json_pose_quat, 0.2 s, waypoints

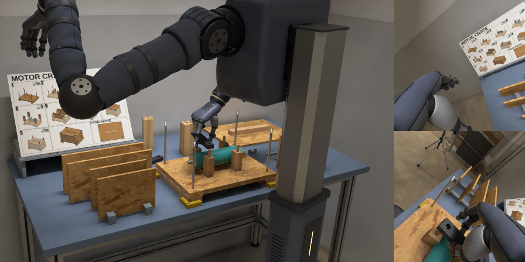R 305 -43 171, 0 2 -100, 14 99 2, 35, tips 16 24 124, 23 90 128, 5 58 125, -10 43 56, -22 42 51. L 427 446 495, 0 0 -100, -100 0 0, 96, tips 15 12 123, 21 -106 124, 4 -106 125, -13 -107 122, -28 -104 102. Base. Camera -689 988 737, 66 -66 -35, -69 -72 4
{"right": {"position": [0.305, -0.043, 0.171], "rotation": [0.000, -0.069, -0.998, -0.009], "gripper": 0.035, "thumb": [0.016, 0.024, 0.124], "index": [0.023, 0.090, 0.128], "middle": [0.005, 0.058, 0.125], "ring": [-0.010, 0.043, 0.056], "little": [-0.022, 0.042, 0.051]}, "left": {"position": [0.427, 0.446, 0.495], "rotation": [0.000, 0.707, -0.707, 0.000], "gripper": 0.096, "thumb": [0.015, 0.012, 0.123], "index": [0.021, -0.106, 0.124], "middle": [0.004, -0.106, 0.125], "ring": [-0.013, -0.107, 0.122], "little": [-0.028, -0.104, 0.102]}, "base": [0.000, 0.000, 0.000]}

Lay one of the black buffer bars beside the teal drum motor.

{"right": {"position": [0.304, -0.042, 0.170], "rotation": [-0.001, -0.039, -0.999, -0.013], "gripper": 0.020, "thumb": [0.013, 0.040, 0.119], "middle": [0.005, 0.043, 0.117], "ring": [-0.011, 0.043, 0.056], "little": [-0.021, 0.042, 0.051]}}
